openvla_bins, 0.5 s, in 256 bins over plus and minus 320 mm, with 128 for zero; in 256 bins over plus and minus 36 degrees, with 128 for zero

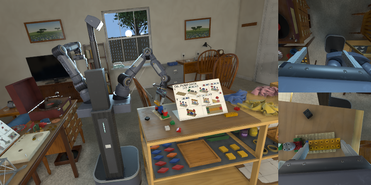R 176 87 1367, -27 94 19, -34 -28 90, 94. L -630 -283 1624, 11 94 33, 99 -12 0, 110. Base. Camera 661, -11 -94 -33

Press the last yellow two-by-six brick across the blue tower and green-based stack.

128 127 128 128 128 128 249 128 128 128 128 128 128 255 128 128 128
